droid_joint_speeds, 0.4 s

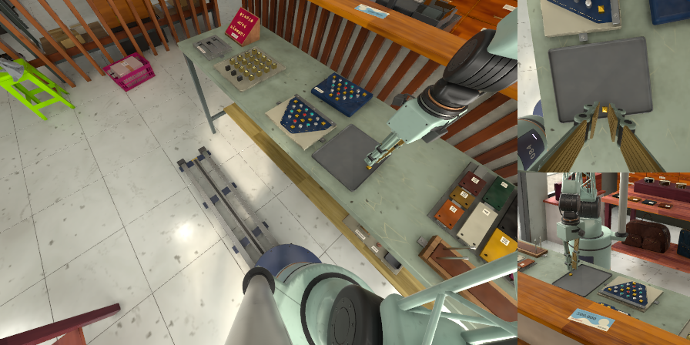R joints -6 20 135 2 25 -51, 532 58 926, 0 1 -100, 83 -56 -1, 22. Torso joints 48. Camera 34 243 1457, 38 24 -89, 52 -85 0

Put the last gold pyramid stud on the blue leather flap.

[0.05, 0.05, 0.04, 0.04, -0.09, -0.21, 0.88, 0.000]
